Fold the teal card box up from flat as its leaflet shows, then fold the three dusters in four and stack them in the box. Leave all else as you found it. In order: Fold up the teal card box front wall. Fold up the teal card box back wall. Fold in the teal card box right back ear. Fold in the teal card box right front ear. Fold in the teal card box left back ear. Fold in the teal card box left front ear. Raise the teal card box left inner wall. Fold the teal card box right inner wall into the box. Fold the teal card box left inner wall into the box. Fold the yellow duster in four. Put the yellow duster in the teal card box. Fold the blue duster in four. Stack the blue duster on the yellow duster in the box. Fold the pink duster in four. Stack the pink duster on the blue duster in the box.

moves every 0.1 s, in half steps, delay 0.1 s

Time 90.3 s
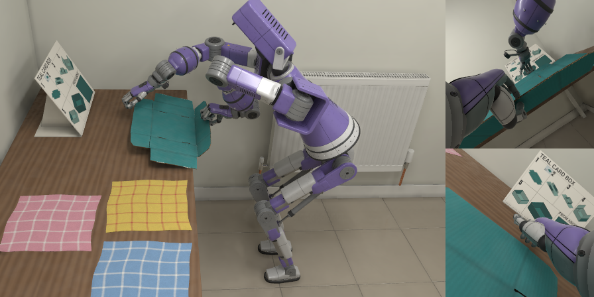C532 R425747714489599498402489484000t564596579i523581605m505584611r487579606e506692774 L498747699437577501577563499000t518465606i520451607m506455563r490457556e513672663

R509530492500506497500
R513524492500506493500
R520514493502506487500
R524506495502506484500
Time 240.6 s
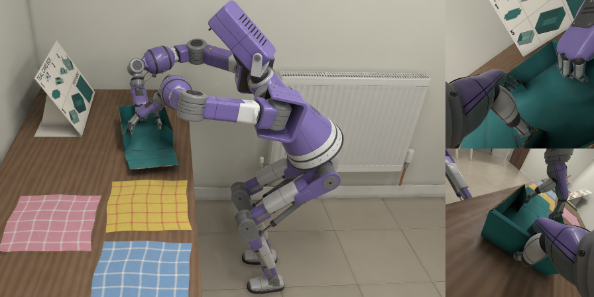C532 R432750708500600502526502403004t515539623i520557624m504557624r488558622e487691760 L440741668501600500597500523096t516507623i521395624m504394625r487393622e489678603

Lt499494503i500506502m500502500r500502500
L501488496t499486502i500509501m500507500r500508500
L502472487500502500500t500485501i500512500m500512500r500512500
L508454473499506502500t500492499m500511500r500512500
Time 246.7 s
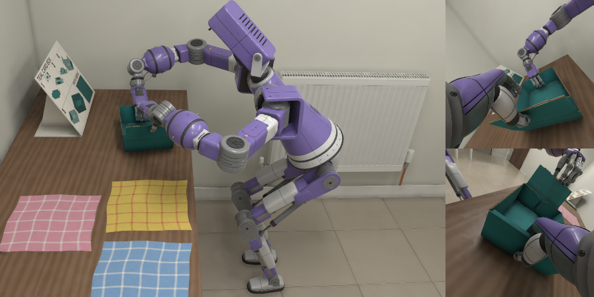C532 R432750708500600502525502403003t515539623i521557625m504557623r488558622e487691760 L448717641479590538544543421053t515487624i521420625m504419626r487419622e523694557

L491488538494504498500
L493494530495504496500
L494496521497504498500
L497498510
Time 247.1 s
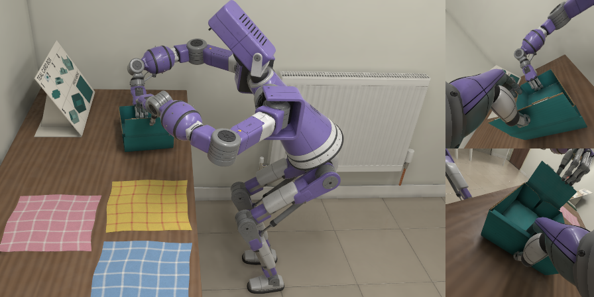C532 R432750708500600502525502403003t515539623i521557625m504557623r488558622e487691760 L446715648482592534542538418052t515487624i521420625m504419626r487419622e516691562

L499498504
hold
hold
L506504489t500501501i500497500m500497500r500498500
L514508478t500508501i500491500m500492500r500492500
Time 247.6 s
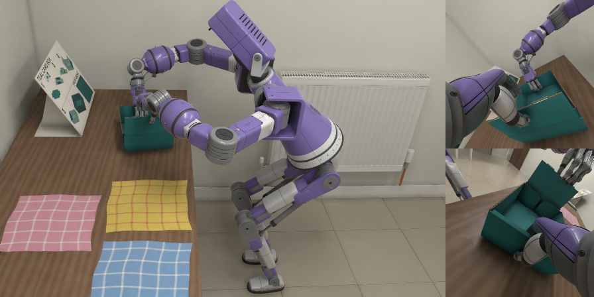C532 R432750708500600502525501403003t515539623i521557625m504557623r488558622e487691760 L446714650483593534541538417053t515487624i521420625m504419626r487419622e516691562

L522514461500502500500t501514500i500488500m500488500r500488500e534504475
L526520452t501513499
L522524447500504500500t501509499
L518526443
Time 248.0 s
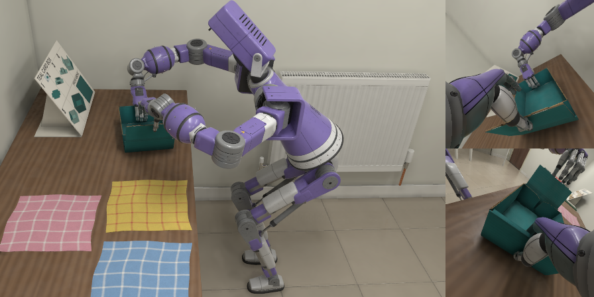C532 R432750708500600502525501403003t515539623i521557625m504557623r488558622e487691760 L450717643483592534541538417077t515500625i521408626m504408626r487408622e521692558

L513528440501502498500
L512528441503502500500t500497500
L512522441502504501500t500495500
L513514440502504501500
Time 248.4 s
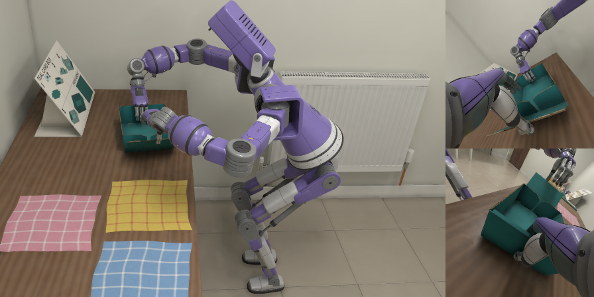C532 R432750708500600502525501403003t515539623i521557625m504557624r488558622e487691760 L454723629483592536539539417081t516503624i521407625m504407626r487407622e532697553

L512508437e539498484
L512508437503502500500t499499500
L512506437
L514508438
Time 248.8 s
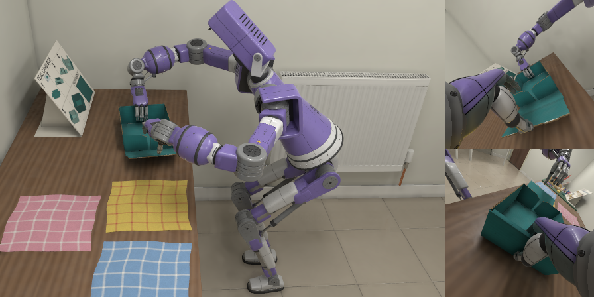C532 R432750708500600502525502403003t515539623i521557625m504557624r488558622e487691760 L456724617483591537537541416077t516500624i521407625m504407625r487407622e538697550

L514510438
L513514442
L508518456
L507520470
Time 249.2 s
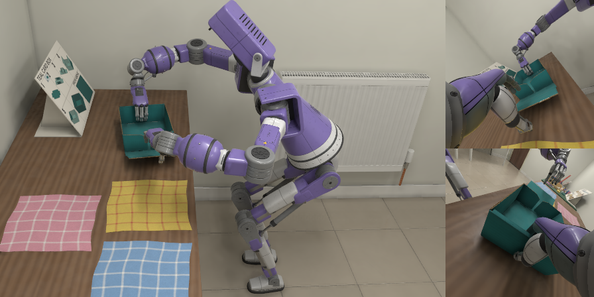C532 R432750708500600502525501403003t515539623i521557625m504557624r488558622e487691760 L460727604483591538537541417077t515499624i521407625m504407625r487407622e545698548

L502514487
hold
hold
hold
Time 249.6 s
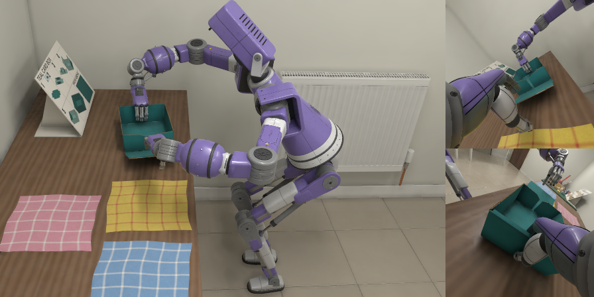C532 R432750708500600502525502403003t515539623i521557625m504557624r488558622e487691760 L460729601484591538537541416077t515499624i521407625m504407625r487407622e546698548

L501510496498500499500
L502518491496502499500
L501530488492502497500
L500536490491502496500
L500542493491504496500
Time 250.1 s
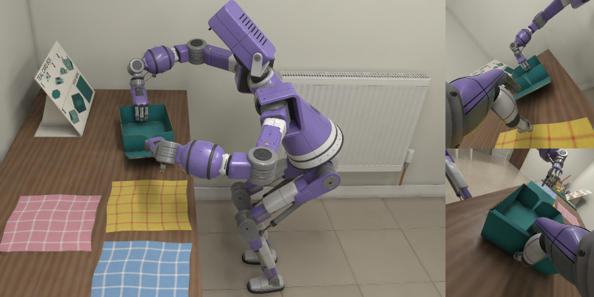C532 R432750708500600502525502403003t515539623i521557625m504557624r488558622e487691760 L461733599485592535536538415077t515499624i521407625m504407625r487407622e546698548

L498544496491504498500
L497542500492502497500e490504503
L498538503492502497500e490502503
L495518514e490500503
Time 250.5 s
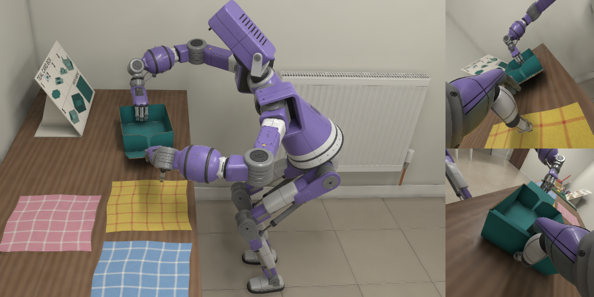C532 R432750708500600502525502403003t515539623i521557625m504557623r488558622e487691760 L461742598488595530535532412077t515499624i521407625m504407625r487407622e544700549

L495498524
L494478525502500501500
L495468524506500502500
L494466525508502503500
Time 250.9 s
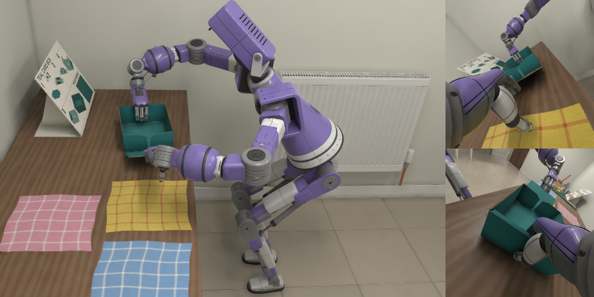C532 R432750708500600502525502403003t515539623i521557625m504557623r488558622e487691760 L460741602488595529535531412076t515499624i521407625m504410626r487407622e542700549

L492466527508502503500m500496500
L491468528506502502500
L492470531506502502500
L490470533506502502500m501498499
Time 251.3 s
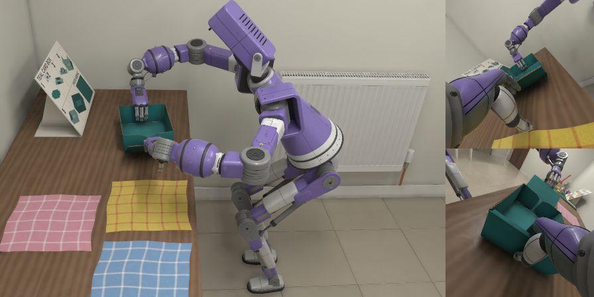C532 R432750708500600502525502403003t515539623i521557625m504557623r488558622e487691760 L458735607486593534534536413077t515499624i521407625m504407626r487407622e540699550

L492472534504502501500
Rt500527487m501490495r499498499 L492474534504500501500
L492478534m500499500
L490480537502502501500
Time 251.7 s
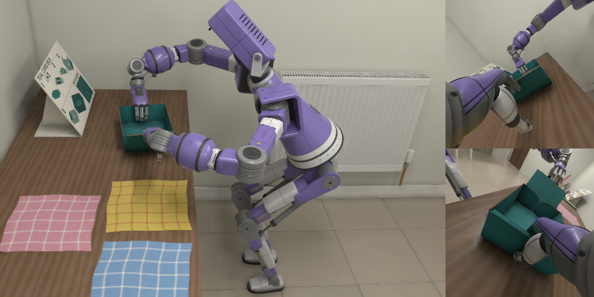C532 R432750708500600502525502403003t515539623i521557625m504557623r487558622e487691760 L456728615486592537533540414078t515499624i521407625m505406625r487407622e536699551

L490482537502504501500e480492507
L488484539m500500501
L488486539503502500500
L490488540
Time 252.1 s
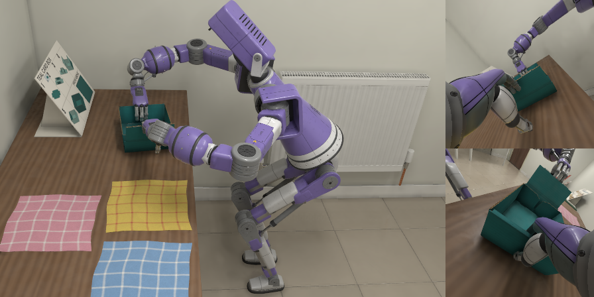C532 R432750708500600502525502403003t515539623i521557625m504557623r487558621e487691760 L454724623486591539531541414078t515499624i521407625m504406625r487407622e531698553

L488490539502500501500
L489492542502502501500m499500500
L489494542502502501500
L489496542502502501500
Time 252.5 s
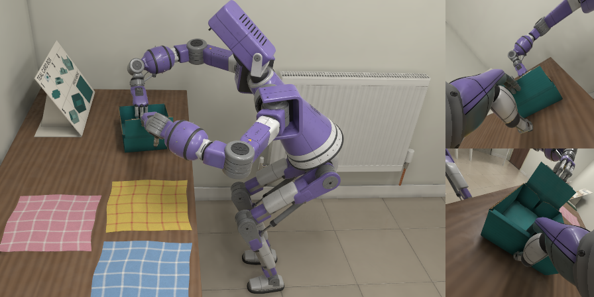C532 R432750708500600502525502403003t515539623i521557625m504557623r487558621e487691760 L452723630486591540530542414077t515499624i521407625m504407626r487407622e527698555

L489498542m500500499e474498515
L489500542502502501500e478496513
L489502542e476498515
L489506542503502500500m501499500e475500516
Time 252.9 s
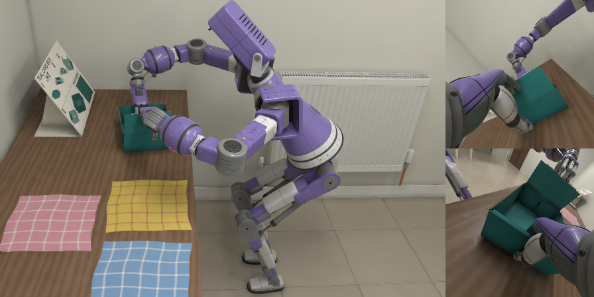C532 R432750708500600502525502403003t515539623i521557625m504557623r487558621e487691760 L450722640486590541528544414077t515499624i521407625m503408625r487407622e520698559

L489510542503502500500e474504518
L489514542502502501500
L489518542503502502500
L490522537i501496499
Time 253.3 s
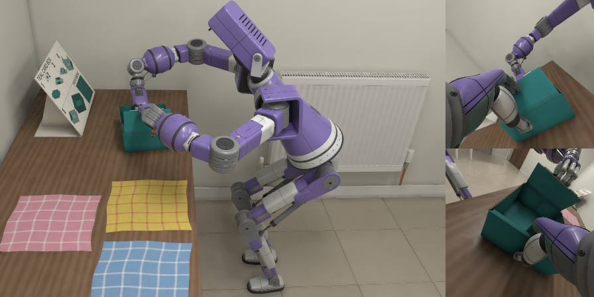C532 R432750708500600502525502403003t515538623i521557625m504557623r487558621e487691760 L448723648486589543527545415076t515499624i520410626m504407625r487407622e516698562

L490526533503504500500
L492532531502504501500i501495499
L492534527502502501500
L493530522502502501500i500500501
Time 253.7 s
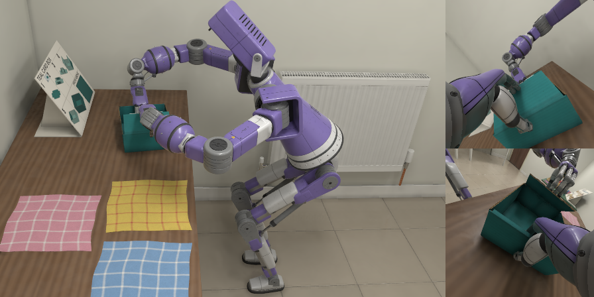C532 R432750708500600502525502403003t515539623i521557625m504557623r487558621e487691760 L446729656487588545525547415078t515499624i522406625m504408625r487407622e512703566

L495522514i499502501
L497512508m499499501
L498506503500500500500m499499501
hold
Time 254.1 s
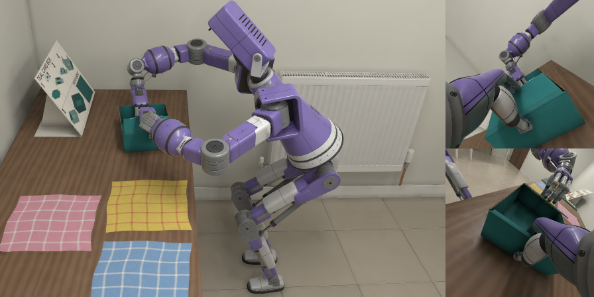C532 R432750708500600502525502403003t515539623i521557625m504557623r487558621e487691760 L445733658487588546524548415077t515499624i521407626m504407625r487407622e511705568

hold
L497506500492500497500t500496500i500502500m500502500r500503500
L497512500482502494500t500494500i500507500m500508500r500508500
L497516500478502493500t500494500i500511500m500511500r500510500e479464514
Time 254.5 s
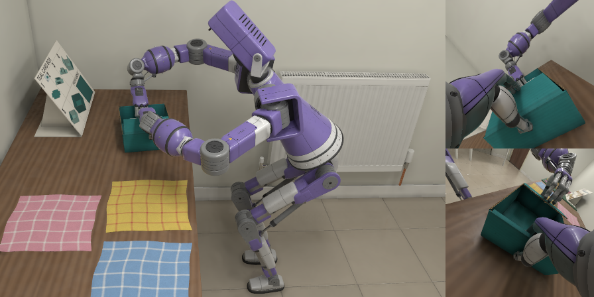C532 R432750708500600502525502403003t515538623i521557625m504557623r487558621e487691760 L445733658487588545524547415077t515498624i521408626m504407625r487407622e510705568

L497516500478502493500t500494500i500504500r500505500
L497516500478502493500t500499500i500504500m500505500r500504500
L497516500479502494500t500494501m500501500r500504500
L498516499479502494500t501482499i500510499m500504499
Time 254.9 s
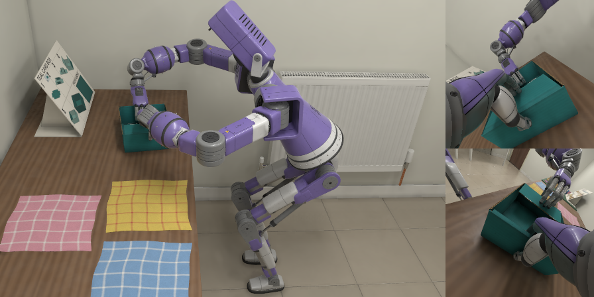C532 R432750708500600502525502403003t515539623i521557625m504557623r487558621e487691760 L445737658493596529524530408063t515493624i521416626m504415626r487417622e505698572

L498516499481502496500t502469495i500517498m500509498r500499500
L499516502481502496500t502472495r500502500
L497516508482502497500t501478496i500513498m500508499r500504500
L497520510484502495500t500487498i500507499m500503500r500508500
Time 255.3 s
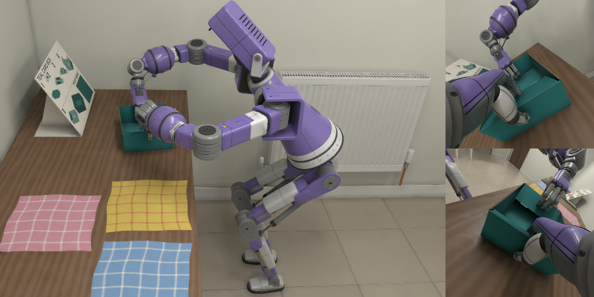C532 R432750708500600502525502403003t515538623i521557625m504557623r487558621e487691760 L445740656496599515524516404041t516481624i521426625m504423624r487420622e502694575

L497520510485502496500t500493499i500502500m500500501
L498520509t499496500i500498501m500498501
Lt499498500i500495501m500498501
L498508506500500500500t499498500m500498501
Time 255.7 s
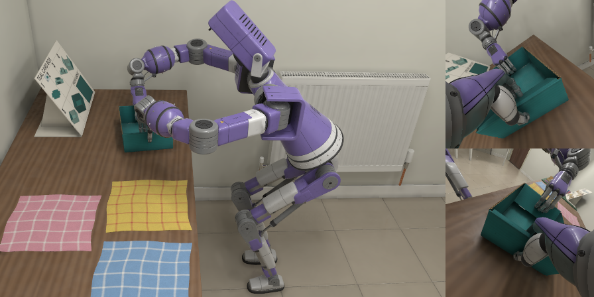C532 R432750708500600502525502403003t515538623i521557625m504557623r487558621e487691760 L444742657498600507523507403043t515483624i521427625m504424625r487426622e500693578

L499504504t500499500i500498500
Lt500499500i500499500m500498500
Lt500498500
L500508500498502499500t501489499i500504500m500502500
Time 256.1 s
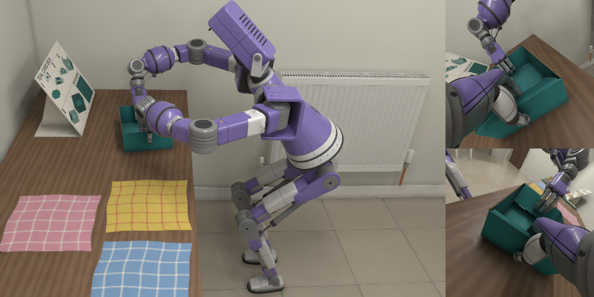C532 R432750708500600502525502403003t515538623i521557625m504557623r487558621e487691760 L444742657498600506524506403048t515485624i521423625m504422625r487426622e500693578

L502514497496502499500t502477496i500511499m500506499r500503499
L502520494493502500500t503467492i500517497m501509498r500505499
L501520496491502498500i500516496
L502518501492502497500t502471490i499518495m500508498r500503500
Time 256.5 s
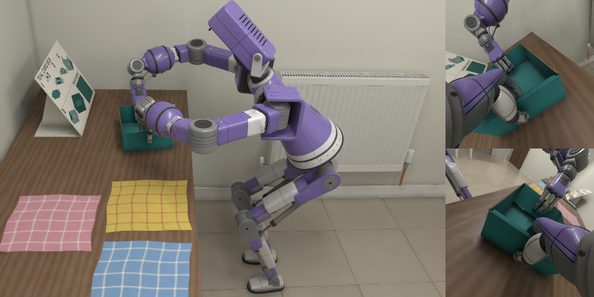C532 R432750708500600502525502403003t515538623i521556625m504557623r487558621e487691760 L445745655499600502523502403030t516475623i521431625m504429624r487430621e500692579

L501518506492502497500t502475492i499513497m500507499r500503500
L500518507492502497500t501480494i500507499m500504500
L500520507491502498500t501485496i500504499m500500501e493492512
L500524507492502497500t501490498i500502500m500497501
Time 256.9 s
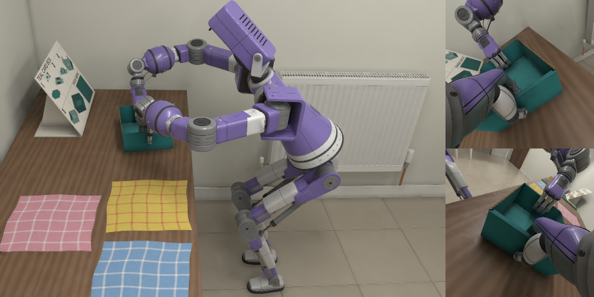C532 R432750708500600502525502403003t515538623i521556624m504557623r487557621e487691760 L445746655501600496522496403021t516472623i521437623m504435623r487433621e498691581

L500524507494502498500t500494499i500499500m500496501
L500524507494500498500t500497500i500498501m500496501
L501518506493500500500t500499500i500498501m500497501r500499501
L499510504496500499500t500499500i500498501m500497501
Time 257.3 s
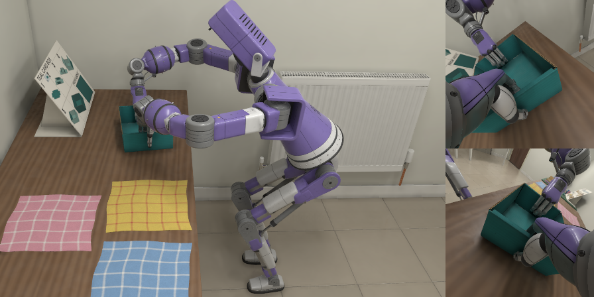C532 R431750708500600502525502403003t515538623i521556624m504557623r487557621e487691760 L445749655502600491522491403027t515475624i521433624m504431624r487433621e497690583

Rt500529486m500491496r501498500 Lt501500500
Lr500501500
Lt500497500i500502500
Lt500494499i500503499m500501500
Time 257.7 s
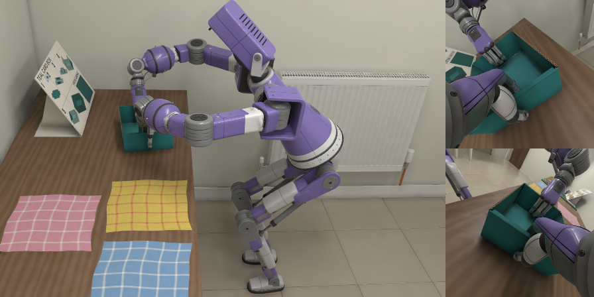C532 R431750708500600502525502403003t515538623i521556625m504557623r488557622e487691760 L445750656502599489522489403032t515477624i521431625m504429625r487433622e496690584

L501500498503500500500t501485496i500508498m500504499r500503499
L501500496504500501500t502474492i500514496m500507498r500504499
L501498496509502502500t503471490i500516495m500507498r500504499
L500498497509500502500t503470489i499518494m500507498r501504499
L500498497509500502500i499518494m500507498r501504499
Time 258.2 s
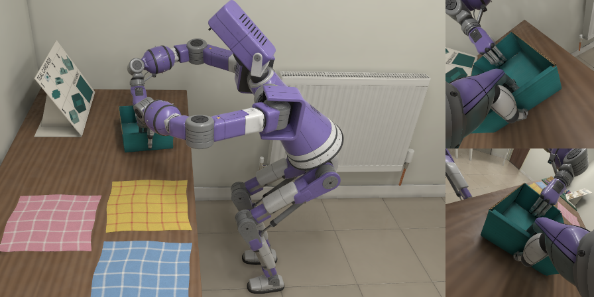C532 R431750708500600502525502403003t515538623i521556625m504557623r488557622e487691760 L445750655502600492521492403025t516473623i521433625m504433624r487435621e497691582

L500498497509500502500t503472490
L500496497510500503500r500504499
L501496498510500503500r500504499
L501498498510500503500m500504499
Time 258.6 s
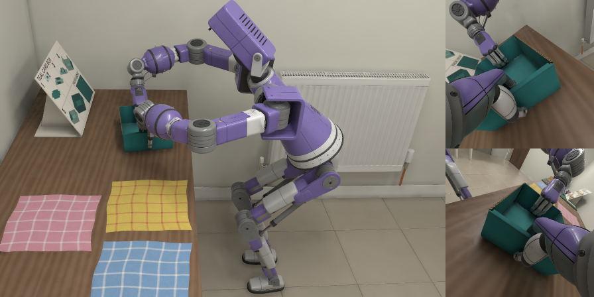C532 R431750708500600502525502403003t515538623i521556625m504557623r488557622e487691760 L445750654500600499521499402018t516469623i520437624m504436623r488437621e500694579

L500498497510500503500m500503499
L500498497510500503500t503474490i500518494m500506499r500503499
L500498497510500500500i500519494m500507499r500504499
L501498498510500500500
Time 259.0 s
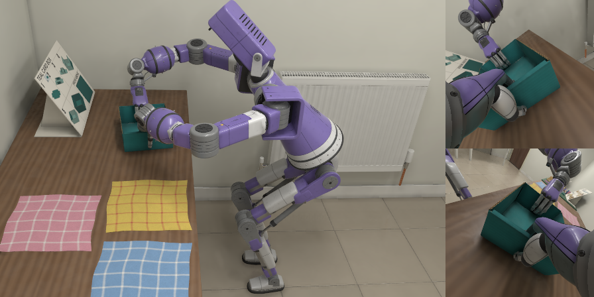C532 R431750708500600502525502403003t515538623i521556625m504557623r488557622e487691760 L445750653499600506521506402013t516466622i521438624m504438624r488438621e502696576

L500498500510500503500
L500498500510500503500t503475490i498517493m500506498
L499498502510500503500i498516493r500501500
L499498504509500502500t503476490i499515494
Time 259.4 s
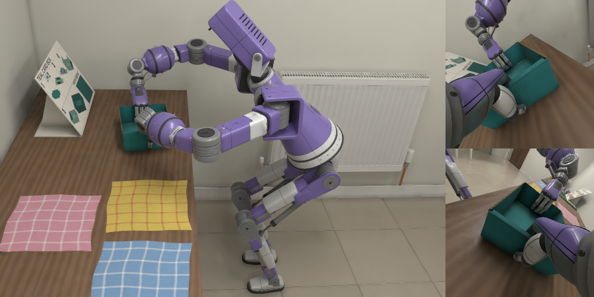C532 R431750708500600502525502403003t515538623i521556624m504557623r488557622e487691760 L445749652498599511522511403004t516462622i521444623m504442623r488441620e504698574

L499498504i499516493m501504498
Li499516493r500501500
hold
hold
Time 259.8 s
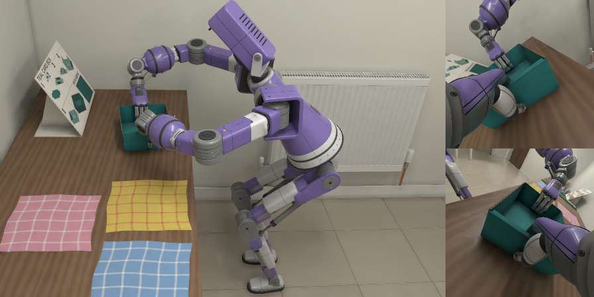C532 R431750708500600502525502403003t515538623i521556624m504557623r488557622e487691760 L446749652497599515522515403004t515462622i520443624m505443623r488442620e504699573

L499498502500500500500
L499498502496500499500
L499500502493500500500
L499500502491500498500
L499500502490500497500e489480512
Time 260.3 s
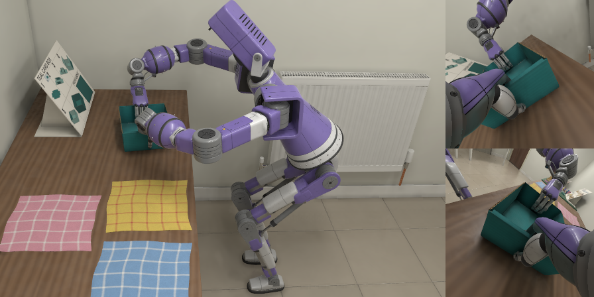C532 R431750708500600502525502403003t515538623i521556625m504557623r488557622e487691760 L446749652498599510522510403004t516461622i520443624m505442623r488442620e503698574

L498500503490500497500
L499502504490500497500
L500504503490500497500
L500504503488500499500
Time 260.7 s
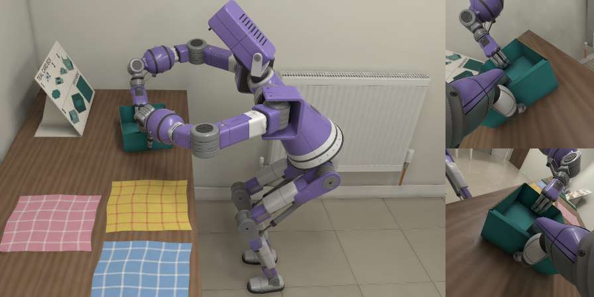C532 R431750708500600502525502403003t515538623i521556625m504557623r488557622e487691760 L446750652500600502522502402004t516462622i520443624m505442623r488442620e501695577

L499502504488500499500
Rr501497499 L499502504491500498500
L499504502494502498500
hold
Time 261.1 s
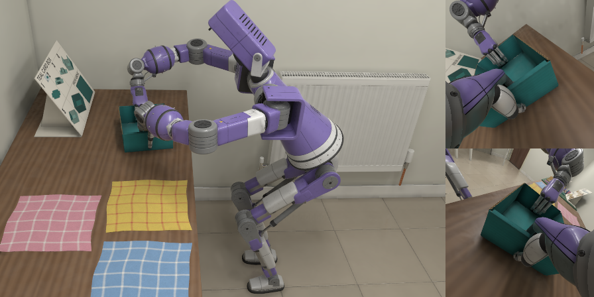C532 R431750708500600502525502403003t515538623i521556625m504557623r488557622e487691760 L446750652501600496522496402004t516462623i520443624m505443623r488442620e500693578

hold
Lt503479491i500514494m500503499r500501500
L500506500t502484494i500511496m499501500
L501508498t502487495i500510496m499500500r500500501
Lt501489496i500508497m500500501
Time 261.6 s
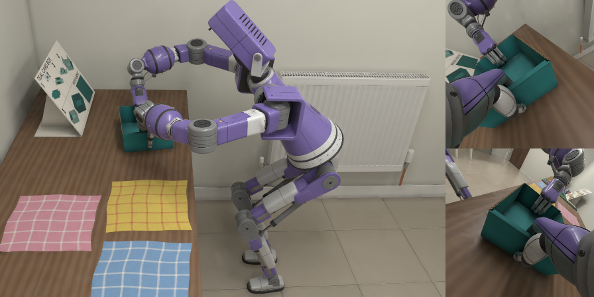C532 R431750708500600502525502403003t515538623i521556625m504557623r488557622e487691760 L446750652501600496521496402005t516462623i520443624m504443623r488443620e500693579

L500510497t501491497i500507497m500499501
L500512497t501492498i500507498r500501500
L501514498t501494498
L501514498i500507498
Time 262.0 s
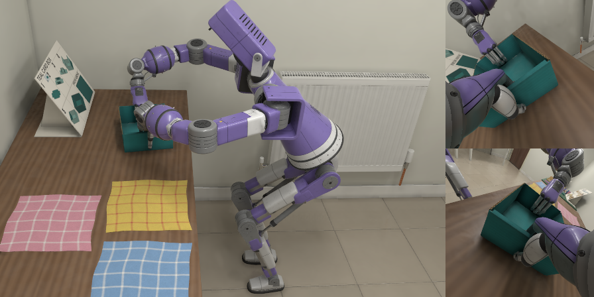C532 R431750708500600502525502403003t515538623i521556625m504557624r488557622e487691760 L446751652501600496521496402006t516463623i521443624m504441624r488443621e500693579

Lt501493498i500508497m500502500
L500510497
Lm500501500
Li499507498
hold
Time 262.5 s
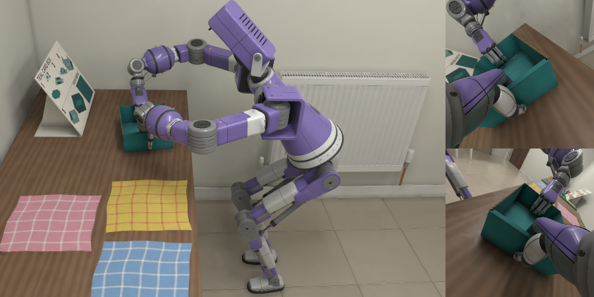C532 R431750708500600502525502403003t515538623i521556625m504557624r488557622e487691760 L445751652501600496521496402006t516463623i520443624m504442624r488443621e499694579

Lt500493498
Rt500522490i499489496m501493497r500498499 Lt500495499i500505498
R502504497t500508498i500496499m500498499r500499500 Lt500498500i500502500
Rt500499500i500501500m500501500r500501500 L500506497t500501500i500499500m500499500r500499500
R501502498t500499500m500501500r500502500 Li500499500m500498500r500498500
Rt500499500i500502500m500502500r500502500 L501502498t500502500i500498500m500498500r500497500
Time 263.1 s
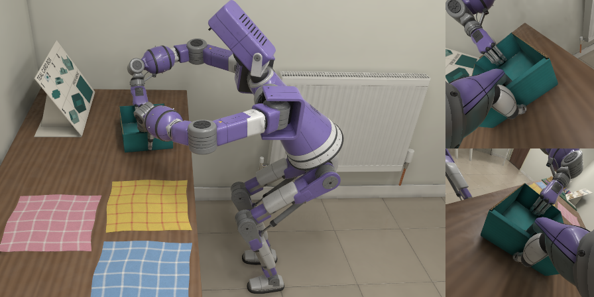C532 R432750708500600502525502403007t515535624i521558625m504558624r488558622e487691760 L445752652501600496521496402008t516465623i521442625m504441624r488442621e500694579

Rt500499500i500502500m500503500r500503500 L501500498t500503500i500498500m500497500r500497500
R500498500t500494500i500506500m500506500r500507500 L501496498t500506500i500494500m500493500r500493500
R500488500t500486500i500513500m500512501r500512500 L500488500t500512501i500486500m500488501r500487500
R498474499t500484500i500516500m500515501r500511500 L500478500t500514501i500485501m500487501
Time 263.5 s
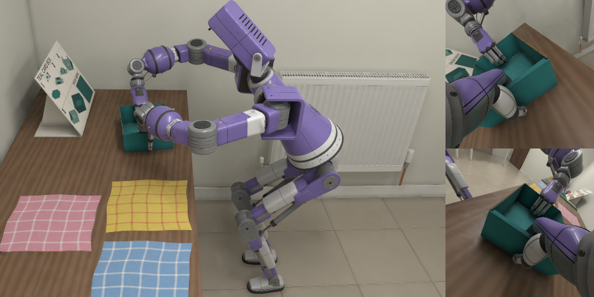C532 R432749708500600502525502403021t515529624i521565625m504565624r488566622e487690760 L446751652501600496521496402023t515471624i521434625m504433625r488434621e500693579

R500456500i500511500m500511501r500510500 L500460500m500491501r500490500
R500442500r499507500 L500446500m500495500e500470500
R500434500 L500436500t500503500e503462500
R500436500 L500438500
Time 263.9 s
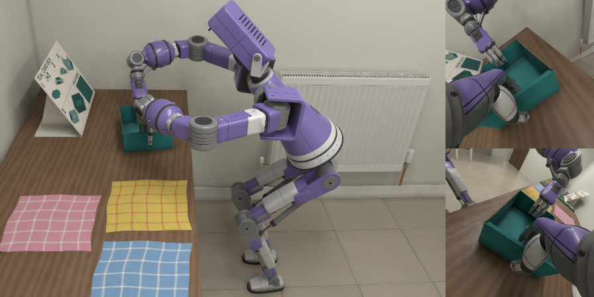C532 R432739708500600502525502403043t515518624i521576625m504576625r487577622e487685760 L446741652501600496521495402043t515482624i521424626m504424625r488424621e500688578

R499434502 L498436499
R500440503500502500500 L501444496498498499500
R502450504500514500500 L498450493500490500500
R505468504498528499500 L497464490502482501500
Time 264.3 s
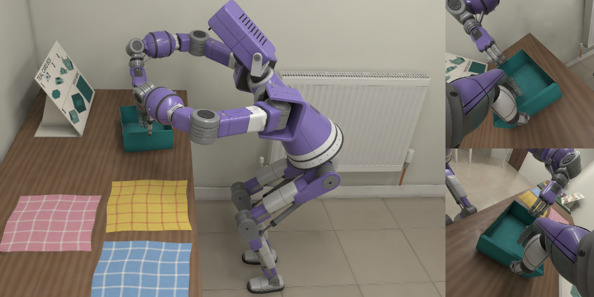C532 R432726708500600502522502402043t515518624i521576625m504576625r487577622e489679761 L446728651501600495524495403044t515483624i521424626m504424625r488424621e501683578

R506480505498534499500 L492474487502474501500
R508484503498534499500 L486482485502470501500e514480485
R509486502499534502500e529494534 L479488482502468501500e511478488
R509488502499534502500 L476490479503468500500
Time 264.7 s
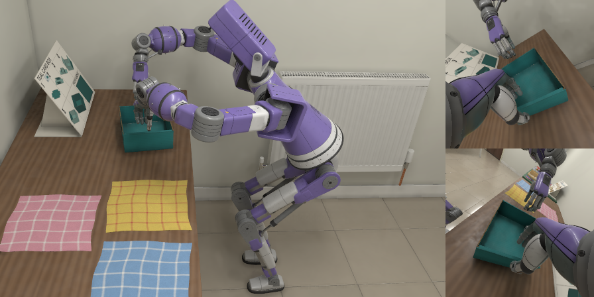C532 R433722709500600501497501400043t515518624i521576625m504576625r487577622e494677768 L443724648501600497544497410044t515483624i521424626m504424625r488424621e504678576

R509490502497534500500 L472492477503468500500
R508492503497534500500 L468490476502466501500
R506496502500534500500 L468496476502468501500
R506494499500534500500 L467498478502468501500
